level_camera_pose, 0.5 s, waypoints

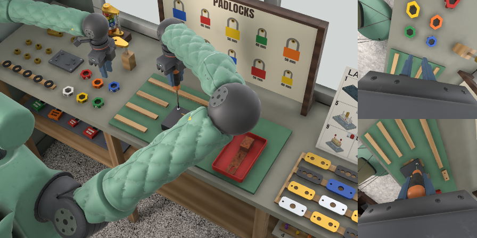R -80 1162 1154, 0 100 0, 76 0 66, 29. L -336 1209 1257, 0 100 -1, 41 1 91, 24. Camera 1361, -5 76 64, 100 6 0
R480791538500600500576500566029 L416802564500600499541501591024

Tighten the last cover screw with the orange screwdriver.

R479790538500600500498500600001
